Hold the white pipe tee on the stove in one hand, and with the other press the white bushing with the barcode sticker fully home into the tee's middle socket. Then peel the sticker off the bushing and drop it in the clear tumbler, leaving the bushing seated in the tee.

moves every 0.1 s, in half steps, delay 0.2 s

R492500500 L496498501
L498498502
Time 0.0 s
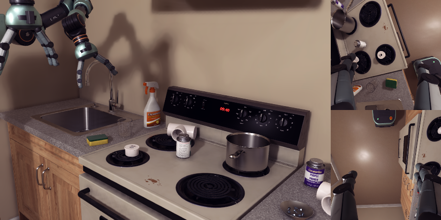C515 R406526462500600500567500574126t500425646i512574647m488574647e334493487 L431554564540590484415530458126t500575645i512426647m488426647e395477649

L508496500498498498500
L525492499495496497500
R493498503 L543490499493494496500
R493498503 L561490503491490494500
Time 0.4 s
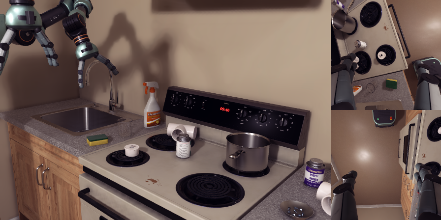C515 R406526462500600500567500574126t500425646i512574647m488574647e334492487 L433553564541590483415530456126t500575645i512426647m488426647e395478649

Re500508500 L578492509490488492500
L595494516488484491500
L606500529488480491500
L615508545488476491500
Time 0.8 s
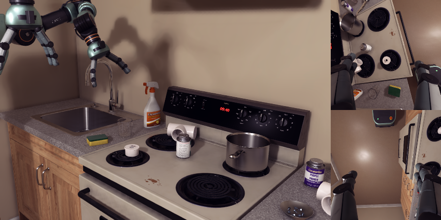C515 R406526462500600500567500574126t500425646i512574647m488574647e334492487 L449552565546586480421530447126t500575645i512426647m488426647e398486652

L616520562490474492500
L614534578491472494500
L609550595495470495500
L594564606498468498500e501580506
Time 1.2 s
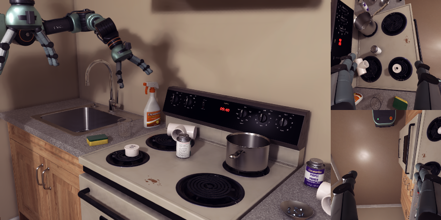C515 R407526462500600500567500574126t500425646i512574647m488574647e334491487 L477558579554582483435528430126t500575645i512426647m488426647e400502655

L579580617502468500500e499578504
L561592624505468503500e494578501
L543600626509470506500
L523604622509472508500
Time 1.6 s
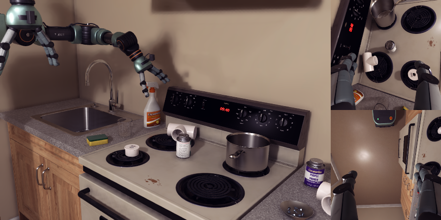C515 R407526462500600500567500574126t500425646i512574647m488574647e334491487 L493572599555583494449528419126t500575645i512426647m488426647e400518655

L507602610509474508500
L494592597510478508500
L485580581510482510500
L482566564508486510500
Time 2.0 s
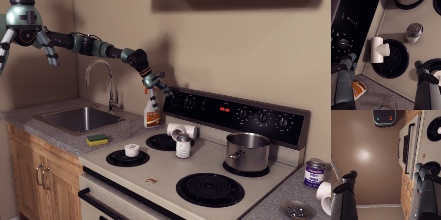C515 R407526462500600500567500574126t500425646i512574647m488574647e334491487 L496596625548587510463531412126t500575645i512426647m488426647e398530655

Re500512498 L484546544505490507500
L486526526
L491508512502498500500
hold
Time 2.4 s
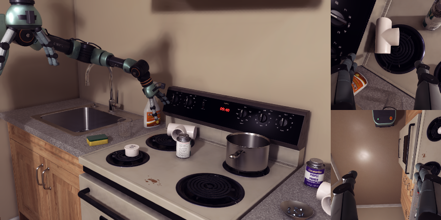C515 R406526462500600500567500574126t500425646i512574647m488574647e334492487 L494605632544589515467531411126t500575645i512426647m488426647e396537654

hold
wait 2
L494496501
L492494500
L492492500
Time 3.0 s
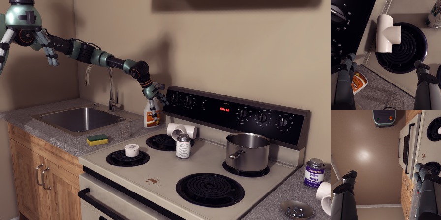C515 R406526462500600500567500574126t500425646i512574647m488574647e334492487 L494605633543589516467532411126t500575645i512426647m488426647e396537654

hold
hold
hold
L501510506499502496500t500493500i500507500m500507500
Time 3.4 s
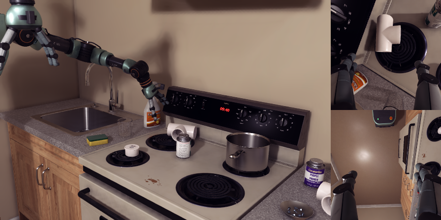C515 R406526462500600500567500574126t500425646i512574647m488574647e334492487 L493605633543589516467532411126t500575645i512426647m488426647e396536655

L508524512497504493500t500488500i500512500m500512500
L513534517498504491500t500489500i500511500m500511500
L517536518496504489500t500491500i500511500m500511500
L517538518496504489500t500493500i500504500m500504500
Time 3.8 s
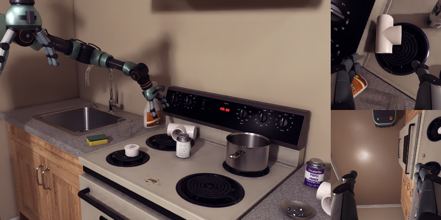C515 R406526462500600500567500574126t500425646i512574647m488574647e334492487 L496609635547587514466532411110t500564646i512437647m488437647e395539654

L517538516496502489500t500494500i500504500m500504500
L517538514498502491500t500495500i500504500m500504500
L516534512498502491500t500501500
L512528509499502494500t500500499
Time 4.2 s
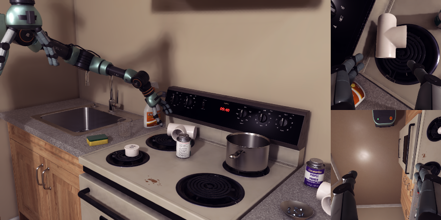C515 R406526462500600500567500574126t500425646i512574647m488574647e334491487 L500618638553584510467532411096t500556646i512443647m488443647e394548650

L511524506499502496500t500501500
L511522506t500491500i500508500m500508500
L513522505t500498500i500502500m500502500
L513520505500500498500t500490500i500507500m500507500
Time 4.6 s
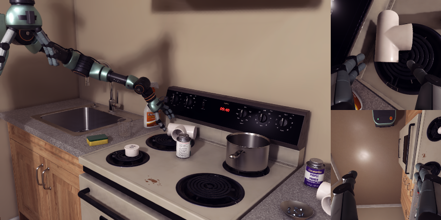C515 R406526462500600500567500574126t500425646i512574647m488574647e334491487 L504625640556583509466532411087t500553646i512449647m488449647e395553644

L514522503t500503500i500497500m500497500
L514520503
L510518500
hold
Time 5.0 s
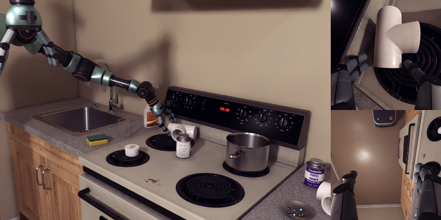C515 R407526462500600500567500574126t500425646i512574647m488574647e334491487 L508630640556582509466532411089t500554646i512448647m488448647e398556636

L496500499
hold
Lt500494500i500503500m500503500
L496496501t500487500i500511500m500511500
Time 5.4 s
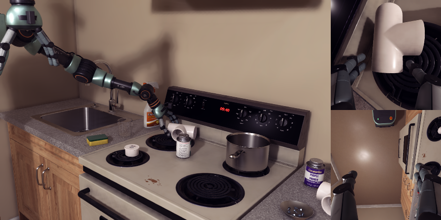C515 R407526462500600500567500574126t500425646i512574647m488574647e334491487 L508631640556582509467532411091t500555646i512447647m488447647e400557633

Li500511500m500511500
Li500511500m500511500
Lt500508500i500512500m500512500
Li500512500m500500499
